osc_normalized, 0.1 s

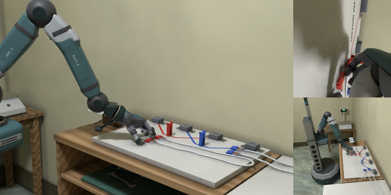R 379 -472 25, -11 -76 -64, 99 -14 0, 24, tips 16 20 107, 16 74 107, 6 44 74. Base. Camera -754 -1106 505, 84 48 -24, 50 -86 2

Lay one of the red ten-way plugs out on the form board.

[-0.004, 0.000, 0.000, 0.000, 0.000, 0.000, 0.49, 0.000, 0.000, 0.000, 0.000, 0.000, 0.000, 0.000, 0.000, 0.000, 0.000, 0.000, 0.000]
